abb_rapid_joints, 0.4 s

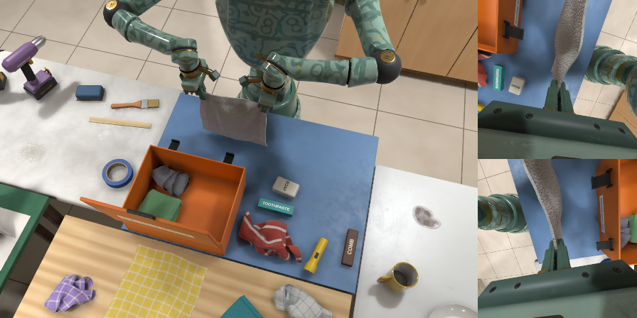R joints 76 48 -76 121 117 -105 15, 382 -154 244, -3 17 -98, 100 0 -3, 3. L joints 91 29 -94 114 115 -94 23, 384 55 246, -2 -14 -99, -100 0 2, 3. Torso joints 409. Base. Camera 1169 197 1368, -46 -14 -88, -25 97 -2
T_ROB_R: MoveAbsJ [75.7,47.6,-76.4,120.8,117.4,-105.4,14.9], vmax, fine, tool0;
T_ROB_R: g_MoveTo 2.8;
T_ROB_L: MoveAbsJ [91.0,29.1,-93.6,113.7,115.4,-93.7,22.9], vmax, fine, tool0;
T_ROB_L: g_MoveTo 2.7;
Set_torso [409.3];
Set_base [0.0,0.0,0.0];

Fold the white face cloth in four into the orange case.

T_ROB_R: MoveAbsJ [74.6,48.9,-77.9,124.6,118.0,-104.7,17.5], vmax, fine, tool0;
T_ROB_R: g_MoveTo 0.0;
T_ROB_L: MoveAbsJ [89.8,29.7,-94.7,117.4,115.4,-92.4,25.4], vmax, fine, tool0;
T_ROB_L: g_MoveTo 0.0;
